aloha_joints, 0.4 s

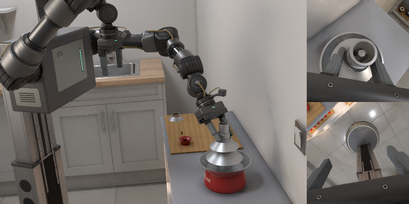R joints 131 2 -83 119 -74 39 -144, 317 4 431, 0 0 -100, 0 -100 0, 110. L joints 92 5 -111 64 -38 -9 -61, 742 -9 196, 55 -33 -77, -52 -85 0, 49. Torso joints 875. Base. Camera 1035 -1312 791, -37 87 -32, 93 37 -7
[1.607, 0.087, -1.934, 1.122, -0.656, -0.164, -1.058, 0.45, 2.280, 0.036, -1.443, 2.083, -1.292, 0.677, -2.518, 1.00, 0.875, 0.000, 0.000, 0.000]

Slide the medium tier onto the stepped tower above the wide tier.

[1.607, 0.088, -1.933, 1.124, -0.656, -0.166, -1.057, 0.61, 2.280, 0.036, -1.442, 2.083, -1.292, 0.677, -2.517, 1.00, 0.875, 0.000, 0.000, -0.001]
